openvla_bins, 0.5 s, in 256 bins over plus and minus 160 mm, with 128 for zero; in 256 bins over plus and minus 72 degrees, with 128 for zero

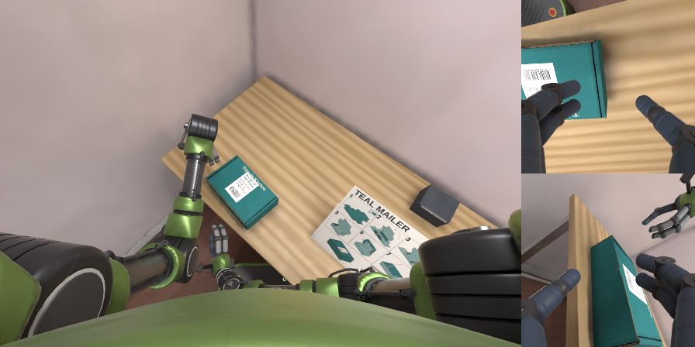R -165 213 860, -29 -80 52, 40 -60 -70, 59, tips 0 -39 145, 12 38 146, -12 38 146. L -193 -77 901, 2 45 89, -51 -76 40, 60, tips 0 39 146, 12 -38 147, -12 -38 147. Base. Head 0 64. Camera 1747, 0 -44 -90

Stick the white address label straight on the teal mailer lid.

done
